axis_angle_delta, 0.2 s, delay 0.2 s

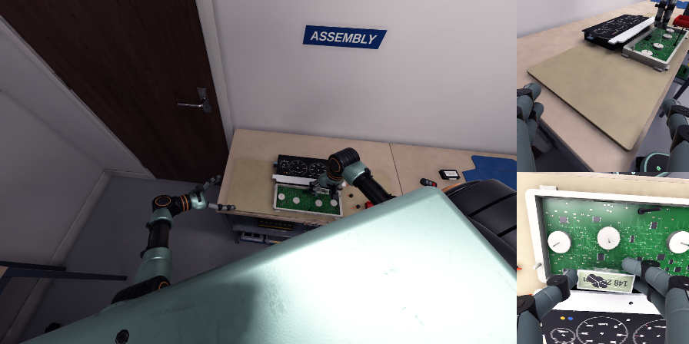R 343 -394 72, 0 0 -100, 36 93 0, 52, tips 0 -35 146, 12 28 146, -12 39 147. L 478 -5 78, 15 -89 -42, -99 -16 0, 126, tips 0 75 145, 12 -74 147, -12 -74 147. Base. Head -20 60. Camera 116 -23 828, 47 -17 -87, -34 -94 0

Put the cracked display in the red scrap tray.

right position: -7.3 -9.6 -0.1; rotation: -0.02 -0.05 -1.00 5.8; gripper: 3.4; thumb: 0.0 1.3 -0.3; index: 0.0 -0.5 -0.1; middle: 0.0 -1.6 -0.3
left position: 0.0 -0.1 0.0; rotation: 0.95 -0.28 0.16 0.1; thumb: 0.0 0.0 0.0
base: 0.0 0.0 0.0
head: 0.1 0.0
